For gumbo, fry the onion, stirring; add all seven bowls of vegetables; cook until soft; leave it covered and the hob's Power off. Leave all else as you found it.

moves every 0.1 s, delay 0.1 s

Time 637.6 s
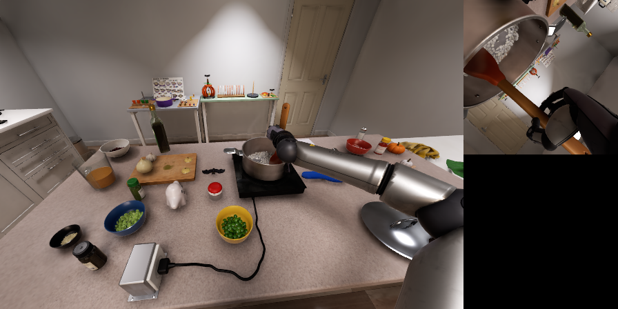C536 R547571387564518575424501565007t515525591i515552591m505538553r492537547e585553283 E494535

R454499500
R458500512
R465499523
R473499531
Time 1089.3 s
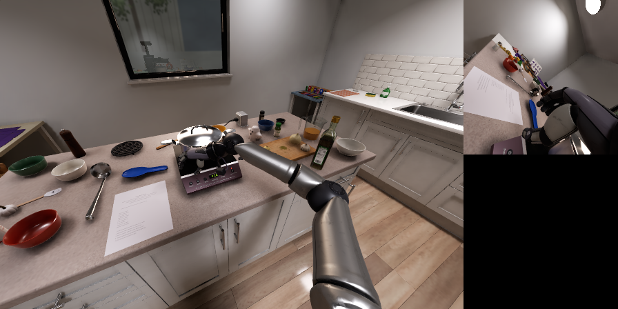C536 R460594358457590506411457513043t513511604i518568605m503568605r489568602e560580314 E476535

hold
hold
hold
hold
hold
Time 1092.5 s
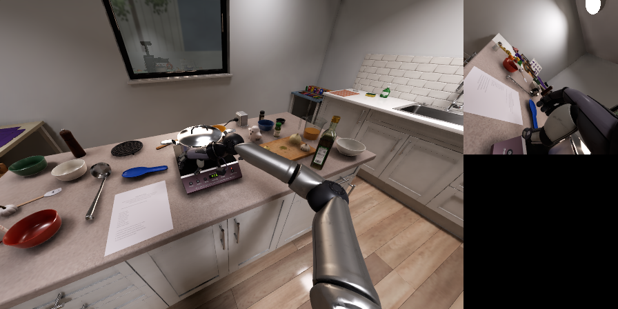C536 R460594358457590506411457513043t513511604i518568605m503568605r489568602e560580314 E476535

hold
hold
hold
hold
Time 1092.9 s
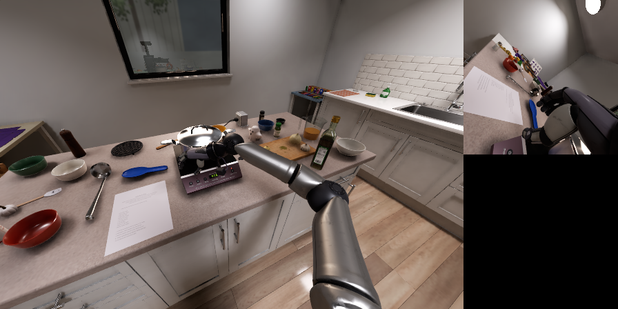C536 R460594358457590506411456513043t513511604i518568605m503568605r489568602e560580314 E476535

hold
hold
hold
hold
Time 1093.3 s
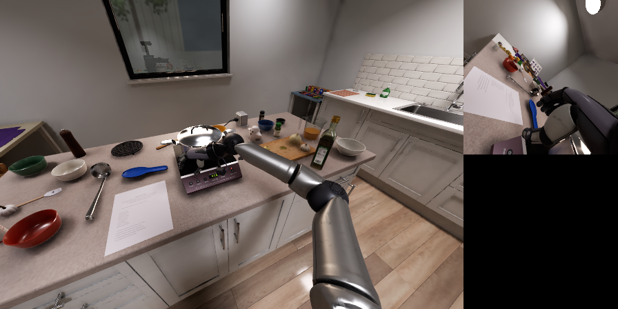C536 R460594358457590506411456513043t513511604i518568605m503568605r489568602e560580314 E476535

hold
hold
hold
hold
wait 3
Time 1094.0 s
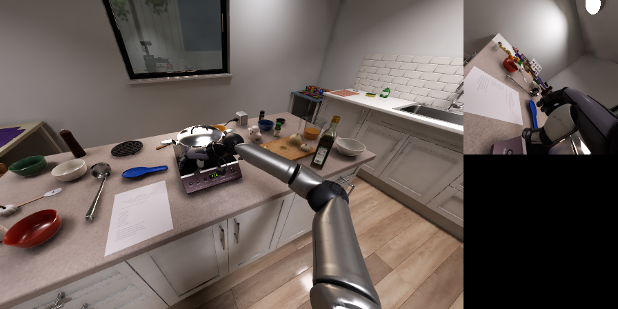C536 R460594358457590506411456513043t513511604i518568605m503568605r489568602e560580314 E476535

hold
hold
hold
hold
hold
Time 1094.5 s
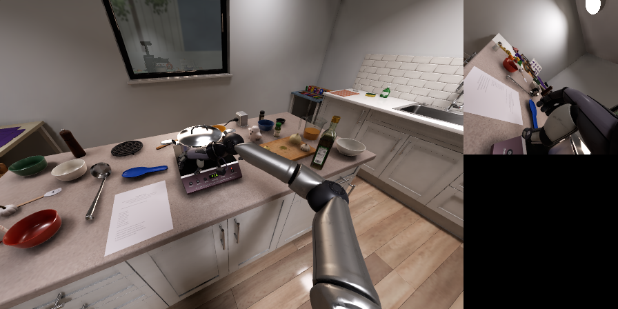C536 R460594358457590506411457513043t513511604i518568605m503568605r489568602e560580314 E476535

hold
hold
hold
hold
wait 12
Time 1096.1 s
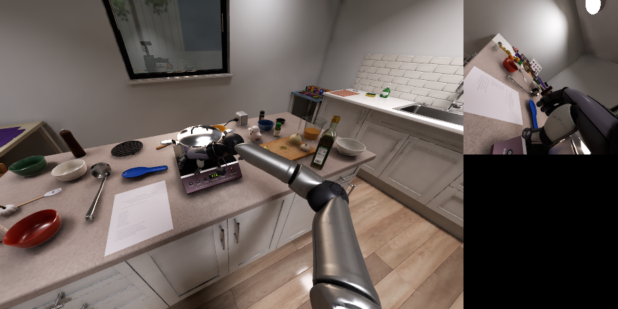C536 R460594358457590506411457513043t513511604i518568605m503568605r489568602e560580314 E476535

hold
hold
hold
hold
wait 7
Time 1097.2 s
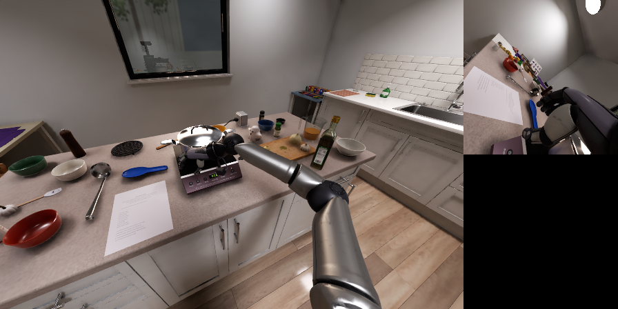C536 R460594358457590506411456513043t513511604i518568605m503568605r489568602e560580314 E476535

hold
hold
hold
hold
hold
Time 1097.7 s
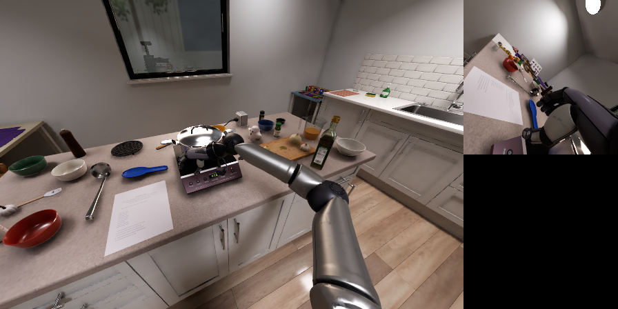C536 R460594358457590506411457513043t513511604i518568605m503568605r489568602e560580314 E476535

hold
hold
hold
hold
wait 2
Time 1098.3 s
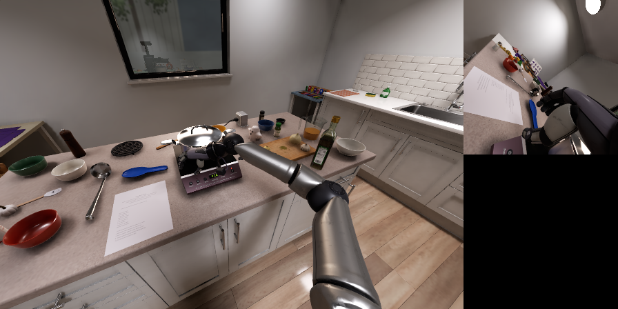C536 R460594358457590506411456513043t513511604i518568605m503568605r489568602e560580314 E476535

hold
hold
hold
hold
hold
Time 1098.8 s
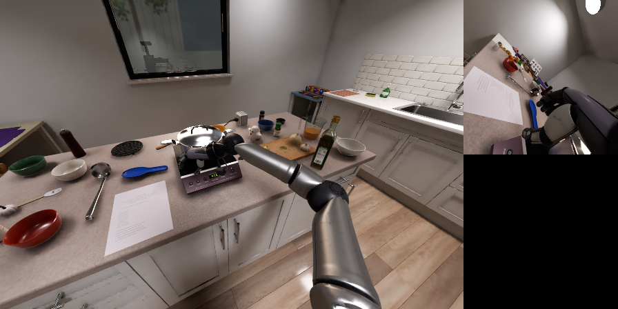C536 R460594358457590506411456513043t513511604i518568605m503568605r489568602e560580314 E476535

hold
hold
hold
hold
hold
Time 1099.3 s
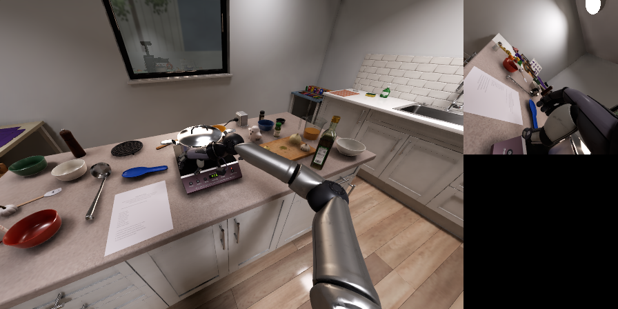C536 R460594358457590506411457513043t513511604i518568605m503568605r489568602e560580314 E476535

hold
hold
hold
hold
hold
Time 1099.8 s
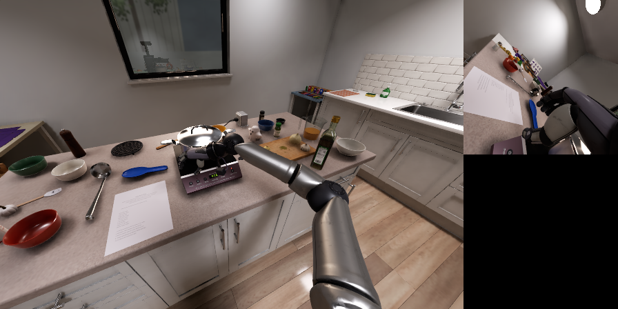C536 R460594358457590506411456513043t513511604i518568605m503568605r489568602e560580314 E476535

hold
hold
hold
hold
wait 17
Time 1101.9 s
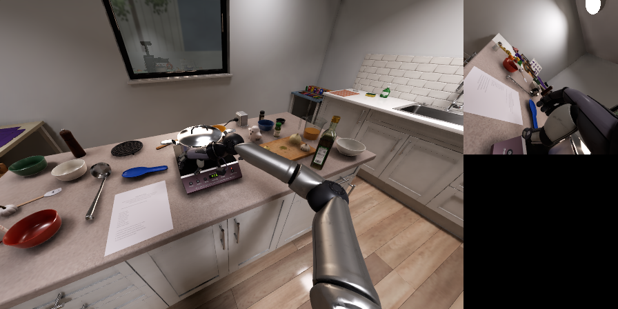C536 R460594358457590506411456513043t513511604i518568605m503568605r489568602e560580314 E476535

hold
hold
hold
hold
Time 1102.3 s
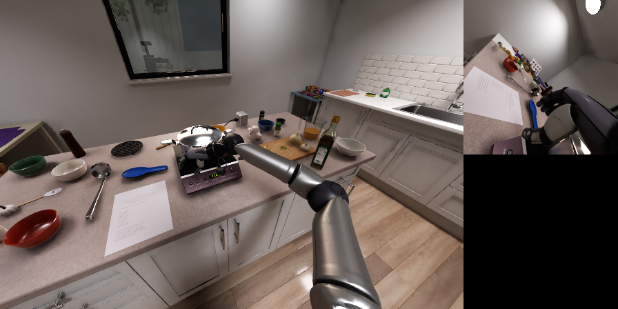C536 R460594358457590506411456513043t513511604i518568605m503568605r489568602e560580314 E476535

hold
hold
hold
hold
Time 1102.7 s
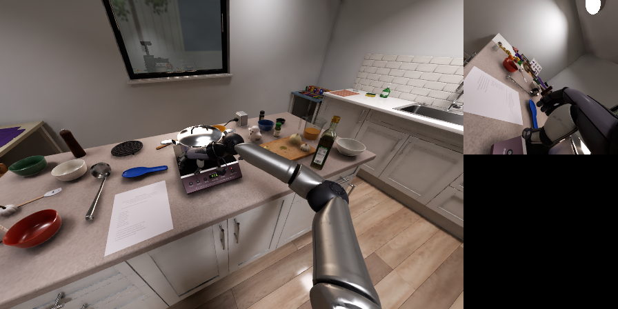C536 R460594358457590506411456513043t513511604i518568605m503568605r489568602e560580314 E476535

hold
hold
hold
hold
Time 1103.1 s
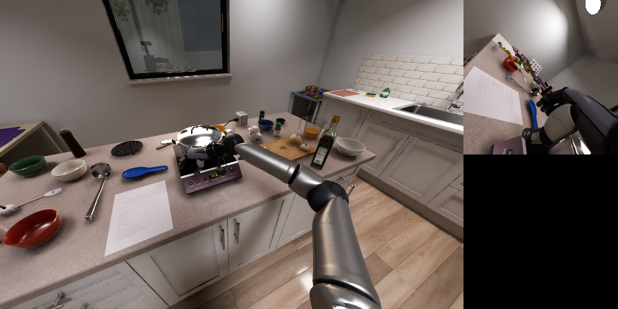C536 R460594358457590506411456513043t513511604i518568605m503568605r489568602e560580314 E476535

hold
hold
hold
hold
hold
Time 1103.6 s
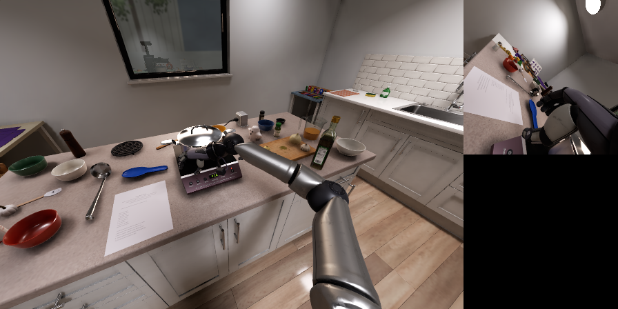C536 R460594358457590506411457513043t513511604i518568605m503568605r489568602e560580314 E476535

hold
hold
hold
hold
hold
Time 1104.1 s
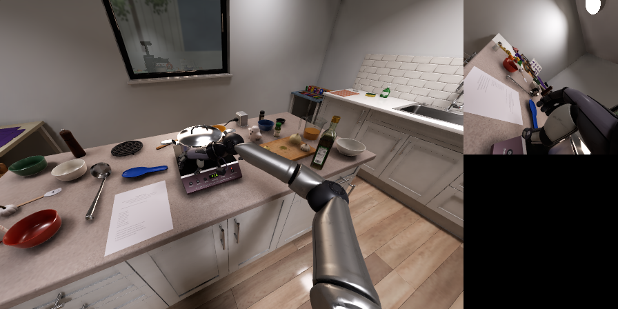C536 R460594358457590506411456513043t513511604i518568605m503568605r489568602e560580314 E476535

hold
hold
hold
hold
hold
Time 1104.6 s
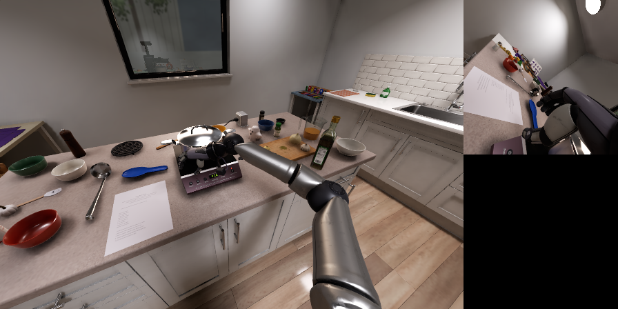C536 R460594358457590506411456513043t513511604i518568605m503568605r489568602e560580314 E476535

hold
hold
hold
hold
hold
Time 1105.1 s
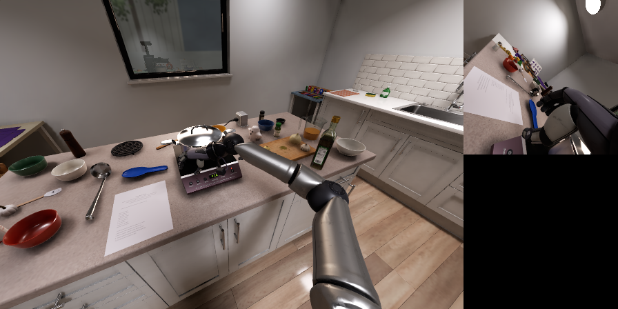C536 R460594358457590506411457513043t513511604i518568605m503568605r489568602e560580314 E476535

hold
hold
hold
hold
hold
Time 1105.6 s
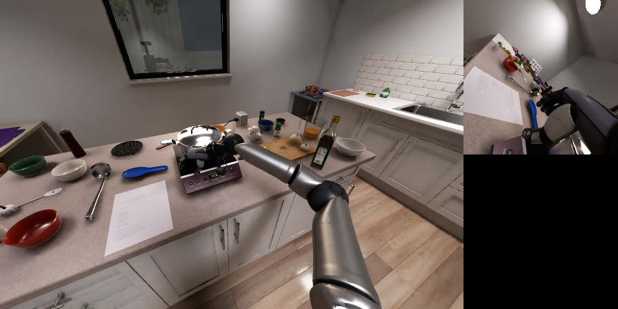C536 R460594358457590506411456513043t513511604i518568605m503568605r489568602e560580314 E476535

hold
hold
hold
hold
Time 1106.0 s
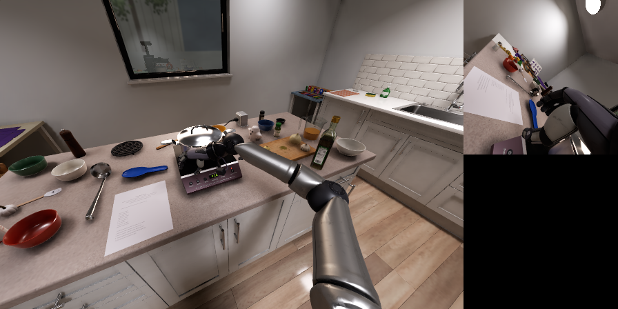C536 R460594358457590506411456513043t513511604i518568605m503568605r489568602e560580314 E476535

hold
hold
hold
hold
